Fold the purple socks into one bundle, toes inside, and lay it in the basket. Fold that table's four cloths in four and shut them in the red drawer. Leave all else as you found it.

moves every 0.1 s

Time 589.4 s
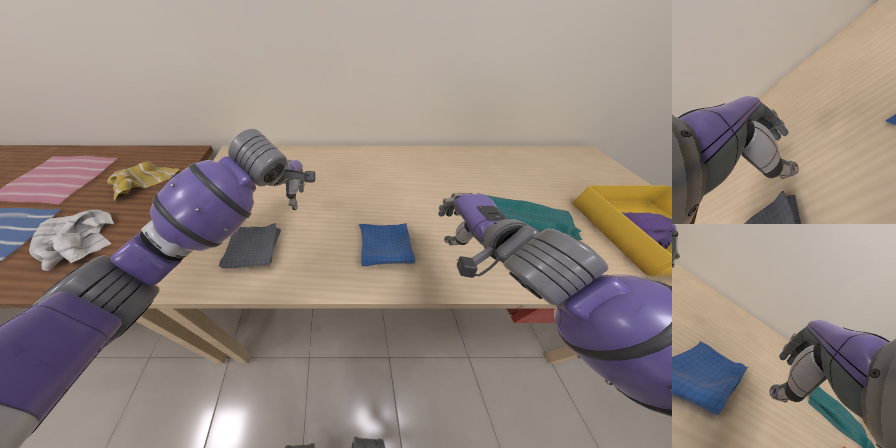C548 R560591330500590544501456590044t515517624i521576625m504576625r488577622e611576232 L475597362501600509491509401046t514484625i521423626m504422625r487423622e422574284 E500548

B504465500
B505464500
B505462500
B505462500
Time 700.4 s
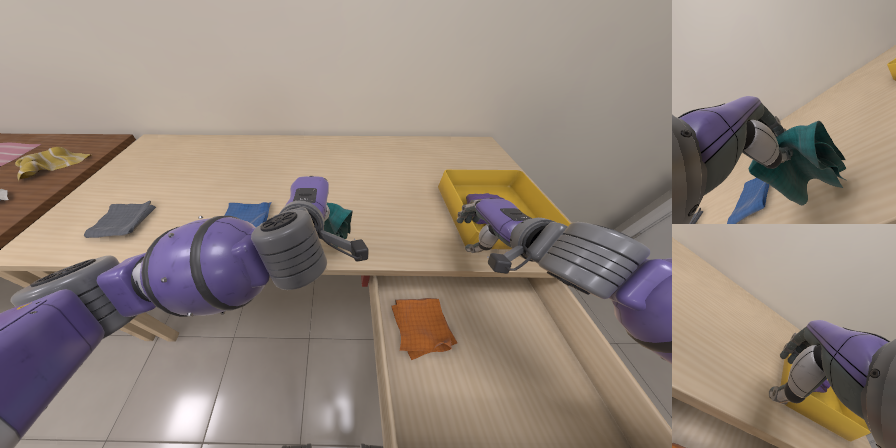C548 R571594327501594534502466594049t515514624i521579625m504579625r487580622e620554231 L491582334502588548498548412002t515461623i521445625m504443624r487447621e417572283 E500548

hold
hold
hold
hold
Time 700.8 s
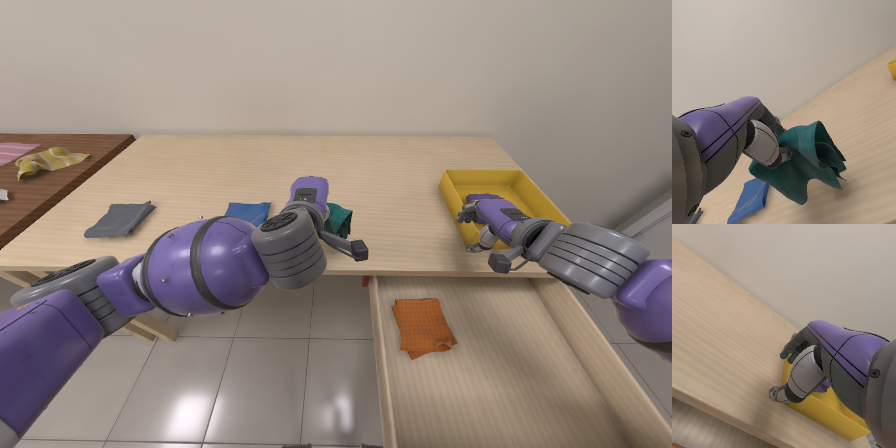C548 R571594327501594534502466594049t515514624i521579625m504579625r487580622e620554231 L491582334502588548498548412002t515461623i521445625m504443624r487447621e417572283 E500548

hold
hold
B499498500
B497495500
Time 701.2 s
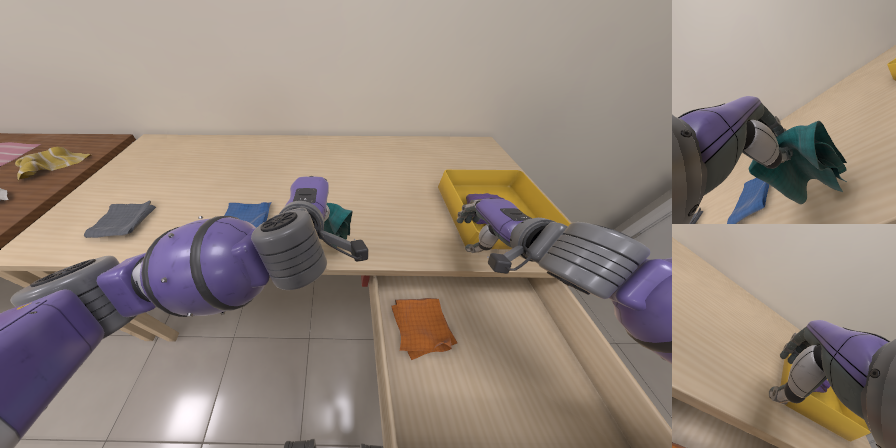C548 R571594327501594534502466594049t515514624i521579625m504579625r487580622e621554231 L491583334502588548498548412002t515461623i521445625m504443624r487447621e417572282 E500548

B496492500
B495489500
B493486500
B491483500
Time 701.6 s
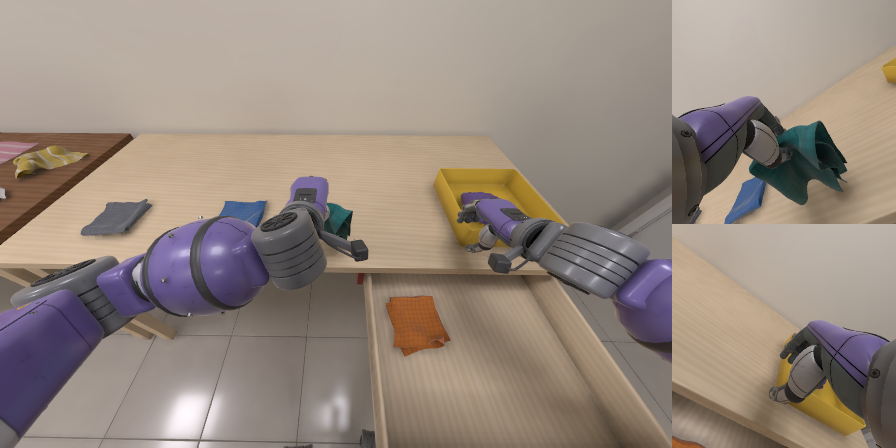C548 R571594327501594534502466594049t515514624i521579625m504579625r487580622e620554231 L491583334502588548498548412002t515461623i521445625m504443624r487447621e417572282 E500548

B490480500
B489478500
B488476499
B487473499
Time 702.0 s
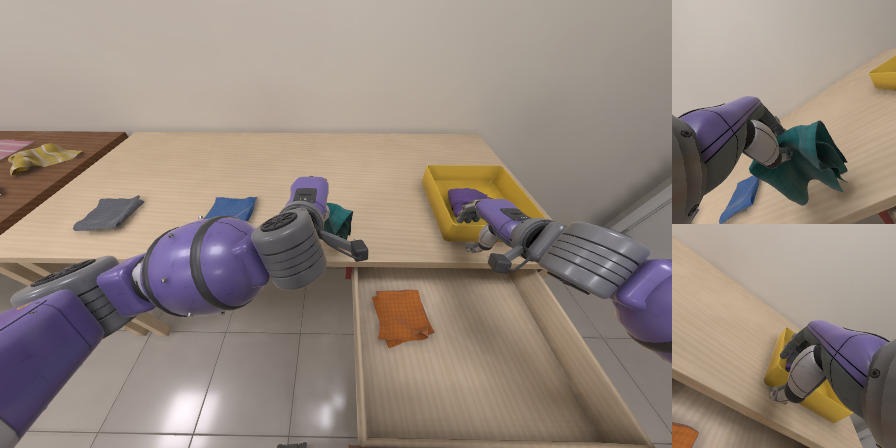C548 R571594327501594534502466594049t515514624i521579625m504579625r487580622e620554231 L491583334502588548498548412002t515461623i521445625m504443624r487447621e417572283 E500548

B486471500
B485469500
L500500500499500500500 B483467500
B482466500
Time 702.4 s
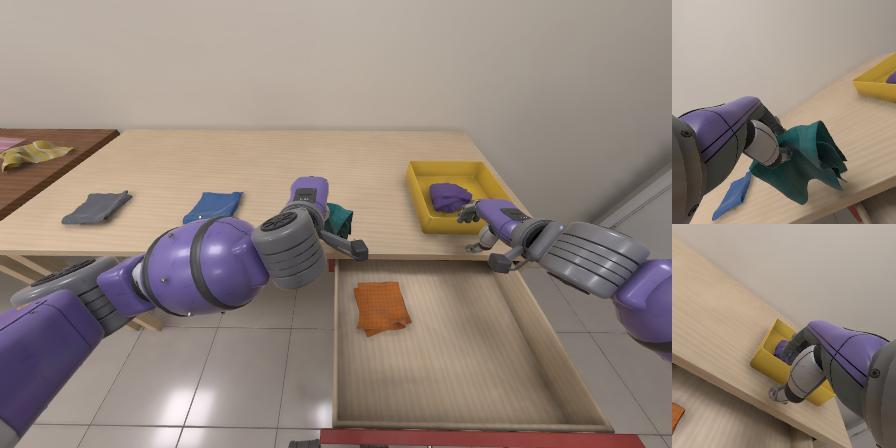C548 R571594327501594534502466594049t515514624i521579625m504579625r487580622e620554231 L491583334502588547498547412002t515461623i521445625m504443624r487447621e417572283 E500548

B482464500
B481462499
B481461499
B481461500
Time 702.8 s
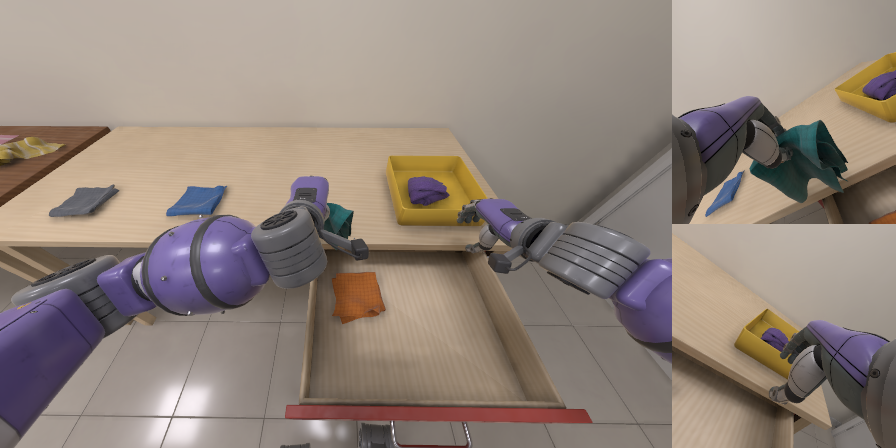C548 R571594327501594534502466594049t515514624i521579625m504579625r487580622e622554230 L491583334502588547498547412002t515461623i521445625m504443624r487447621e419572282 E500548

B481461500
B480460500
B480459500
B480460500
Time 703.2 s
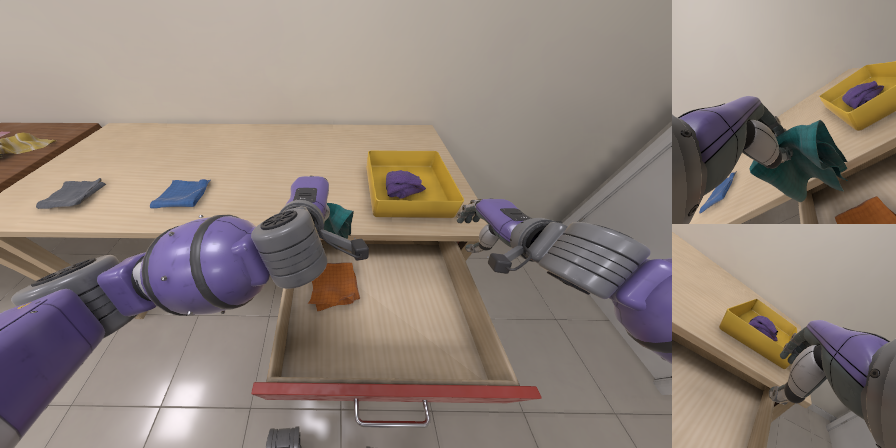C548 R571594327501594534502466594049t515514624i521579625m504579625r487580622e620554231 L492582334502588547498547412002t515461623i521445625m504443624r487447621e417572283 E500548

B480461499
B481462499
B482463500
B482463500
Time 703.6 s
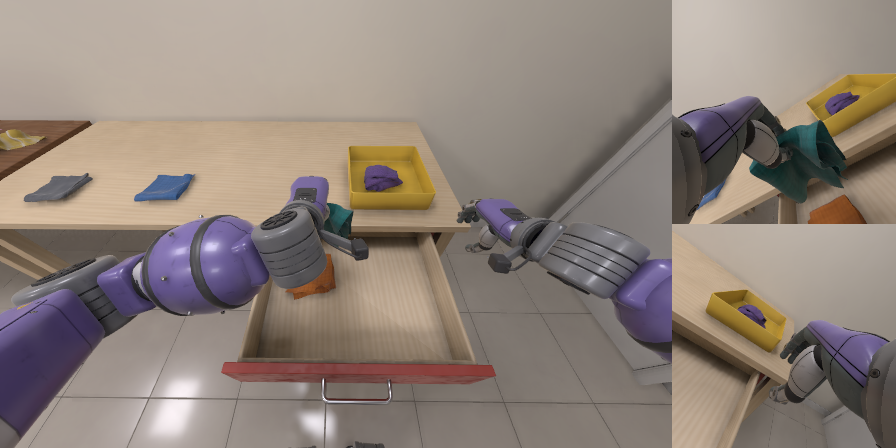C548 R571594327501594534502466594049t515514624i521579625m504579625r487580622e623554230 L492582334502588547498547412002t515461623i521445625m504443624r487447621e419572282 E500548

B482465500
B483466500
B484468500
B485471499
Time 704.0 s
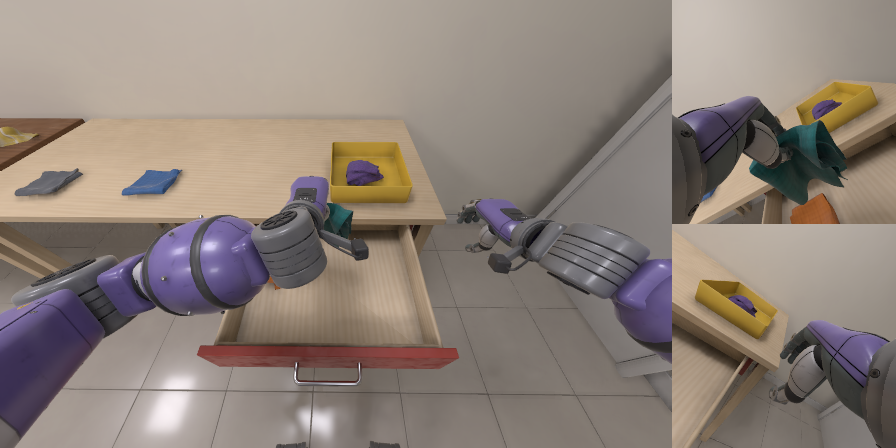C548 R571594327501594534502466594049t515514624i521579625m504579625r487580622e622554230 L491582334502588547498547412002t515461623i521445625m504443624r487447621e419572282 E500548

B486473499
B488475500
B489476500
B490479500
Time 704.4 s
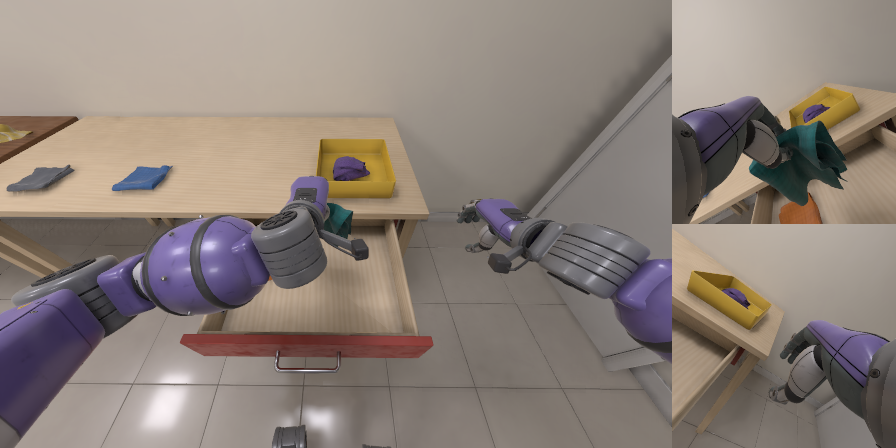C548 R571594327501594534502466594049t515514624i521579625m504579625r487580622e622554230 L492582334502588547498547412002t515461623i521445625m504443624r487447621e419572282 E500548

B491483500
B492486500
B494488500
B496491500
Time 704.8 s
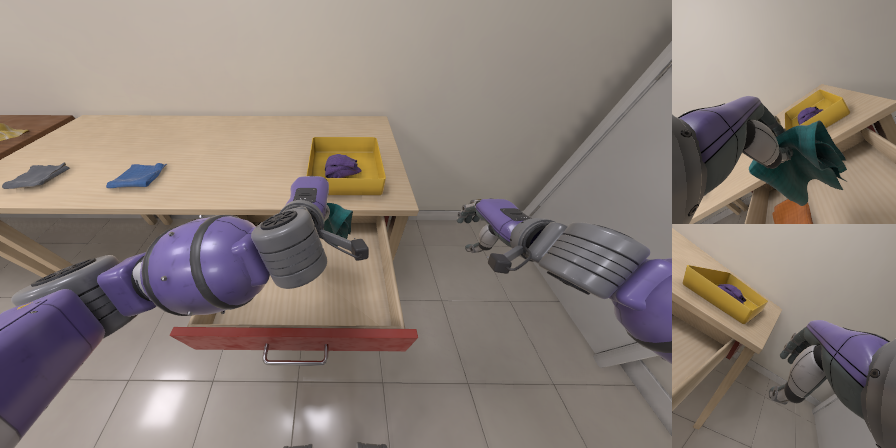C548 R571594327501594534502466594049t515514624i521579625m504579625r487580622e621554231 L491582334502588547498547412002t515461623i521445625m504443624r487447621e418572283 E500548

B497494500
hold
hold
hold
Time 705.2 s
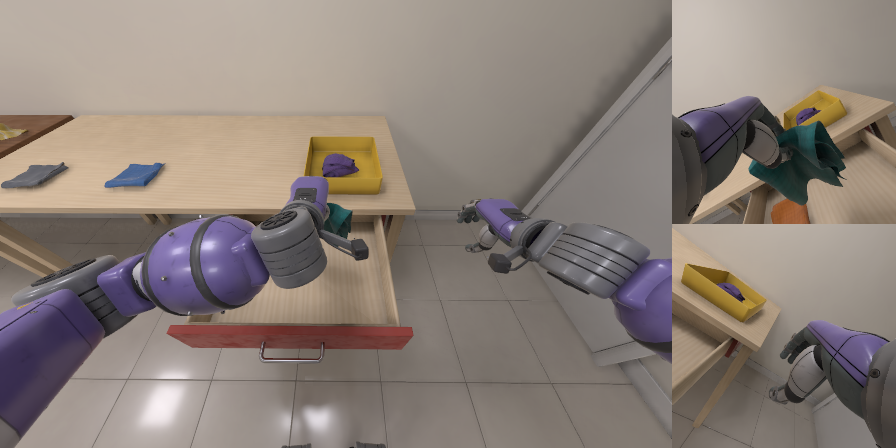C548 R571594327501594534502466594049t515514624i521579625m504579625r487580622e620554231 L491582334502588547498547412002t515461623i521445625m504443624r487447621e417572283 E500548

hold
hold
hold
hold
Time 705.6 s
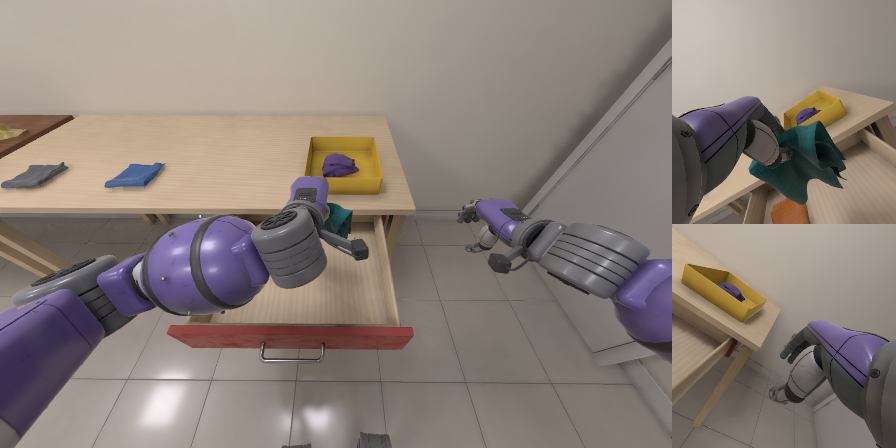C548 R571594327501594534502466594049t515514624i521579625m504579625r487580622e620554231 L491582334502588547498547412002t515461623i521445625m504443624r487447621e417572283 E500548

hold
hold
L503506498497500500500
L507513496494500500500
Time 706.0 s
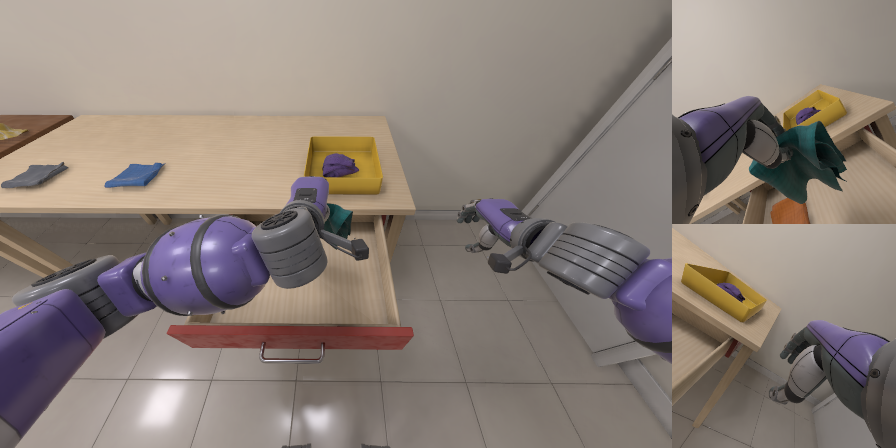C548 R571594327501594534502466594049t515514624i521579625m504579625r487580622e620554231 L492583334502589545498545411002t515461623i521445625m504443624r487447621e418573283 E500548

L510521495492500500500
L512527493489500501500
L513530492488499501500
L513530493488499500500e514508500
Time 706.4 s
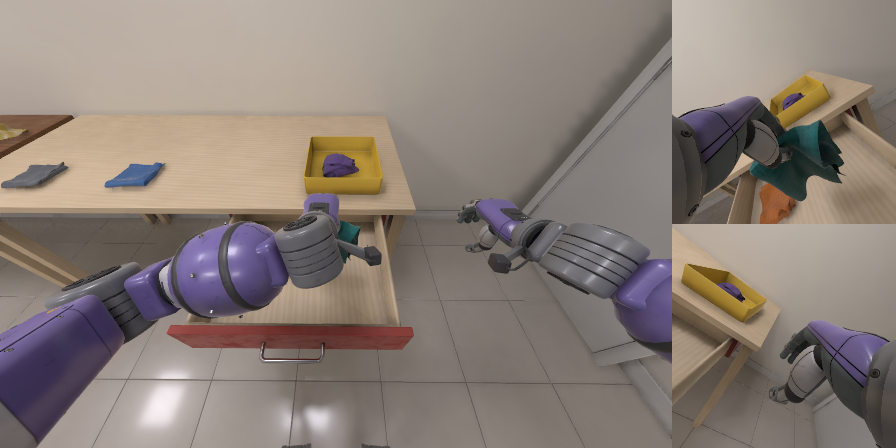C548 R571594327501594534502466594049t515514624i521579625m504579625r487580622e620554231 L496593331501594534498534406002t515461623i521445625m504443624r487447621e423577282 E500548

L512531493488500500500e512507499
L511530494488500500500e511508498
L510531494487500500500e511509497
L509530495488500500500e510508497
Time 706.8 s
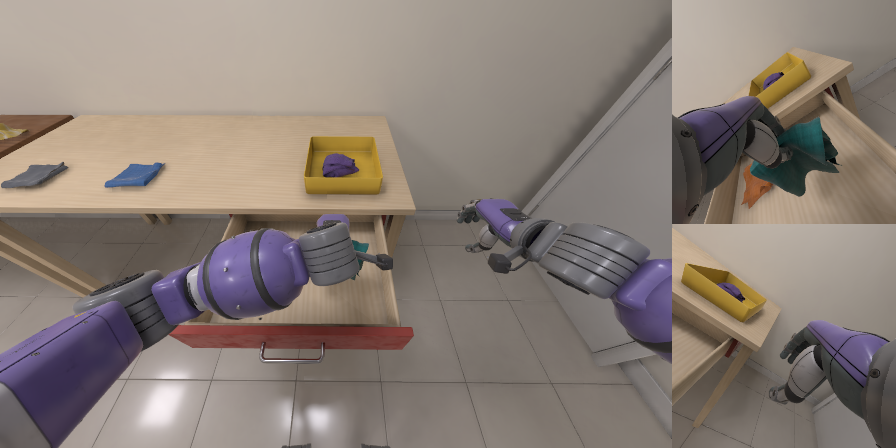C548 R571594327501594534502466594049t515514624i521579625m504579625r487580622e620554231 L501606327500599516499516401002t515461623i521445625m504443624r487447621e428580281 E500548

L508525496491500500500e508506497
L505518497494500500500
L502510498496500500500
hold
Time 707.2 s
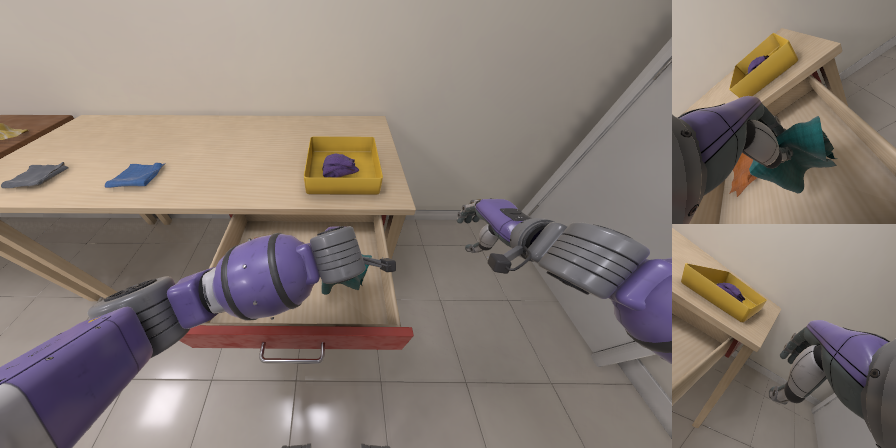C548 R571594327501594534502466594049t515514624i521579625m504579625r487580622e620554231 L504616325500600503499503400002t515461623i520445625m504443624r487447621e431582280 E500548

hold
hold
hold
hold
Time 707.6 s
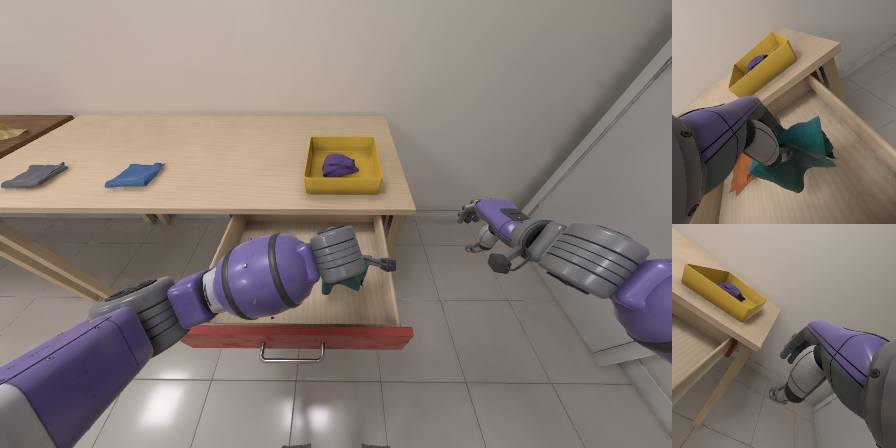C548 R571594327501594534502466594049t515514624i521579625m504579625r487580622e620554231 L504616325500600503499503400002t515461623i520445625m504443624r487447621e431582280 E500548

hold
hold
hold
L500503497498500500500
L500508493496500500500
